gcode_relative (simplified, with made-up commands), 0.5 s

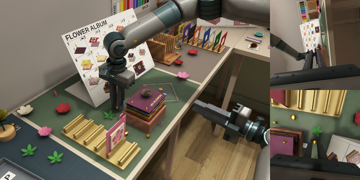R 706 -44 18, 0 0 -100, 100 1 0, 19. L 430 -147 79, 100 -9 0, 0 0 -100, 16. Base. Camera 258 531 631, 44 -68 -59, -83 -56 2

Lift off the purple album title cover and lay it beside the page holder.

T1 G91 G1 X0.5 Y-0.2 Z6.5 A0.0 B0.0 C0.0 S33.7
